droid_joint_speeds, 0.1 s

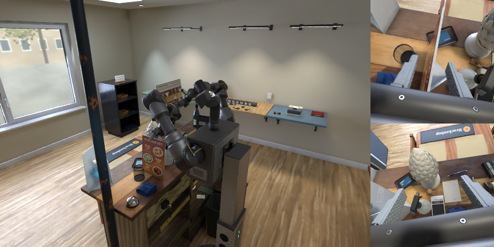R joints 136 44 -91 126 -84 1 -14, 524 -249 452, 71 10 -69, 15 -99 0, 96. L joints 137 -5 -115 116 -69 0 26, 516 40 302, 61 11 -79, 4 -99 -11, 50. Torso joints 909. Base. Camera -484 1062 1001, 53 -76 -38, -82 -57 0

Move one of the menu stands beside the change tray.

[0.00, 0.01, 0.00, 0.00, 0.00, 0.00, 0.00, 0.13, -0.05, -0.06, -0.17, -0.01, 0.14, -0.10, 0.02, 0.55, 0.000, 0.000, 0.000, 0.00]
